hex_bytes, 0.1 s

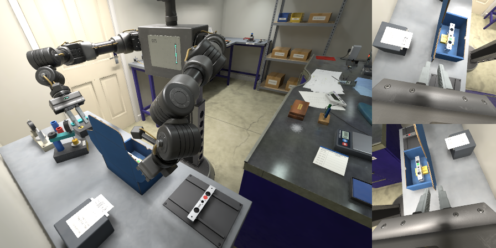R -435 376 584, 51 76 -40, -62 0 -78, 20. L -121 398 352, -47 81 36, 61 0 80, 20. Base. Camera 597, -2 56 83, 100 3 0

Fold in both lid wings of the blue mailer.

800800800800800800D0B800800800800800800D25800800800
